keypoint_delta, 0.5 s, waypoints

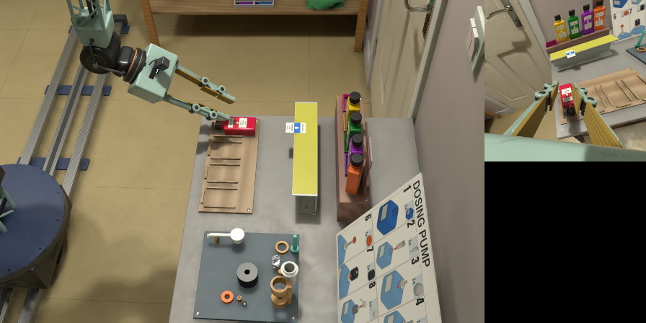R -123 1104 1017, 82 57 -6, -31 35 -89, 38. Camera 1204, -5 80 60, 100 6 0

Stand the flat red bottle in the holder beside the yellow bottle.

R455543507493508515517477494
